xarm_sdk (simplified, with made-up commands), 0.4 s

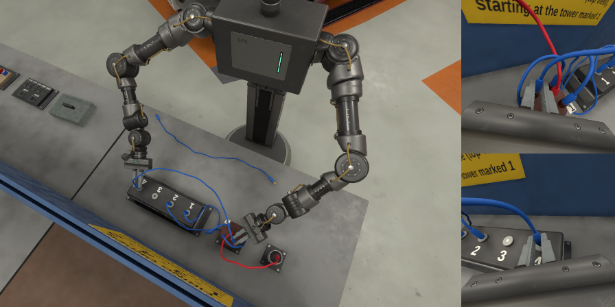R 653 -373 127, 84 21 -49, 25 -97 0, 13. L 718 122 131, 66 -57 -49, -65 -76 0, 13. Base. Camera 799 177 1191, -37 -18 -91, -36 93 -4
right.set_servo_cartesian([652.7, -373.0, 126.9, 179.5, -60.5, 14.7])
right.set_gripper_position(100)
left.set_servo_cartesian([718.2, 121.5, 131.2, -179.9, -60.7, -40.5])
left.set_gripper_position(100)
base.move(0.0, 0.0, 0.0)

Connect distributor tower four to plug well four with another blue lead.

right.set_servo_cartesian([653.9, -372.2, 103.7, 179.4, -58.4, 14.6])
right.set_gripper_position(0)
left.set_servo_cartesian([718.9, 120.5, 109.1, -180.2, -58.7, -40.2])
left.set_gripper_position(0)
base.move(0.1, 0.0, 0.0)
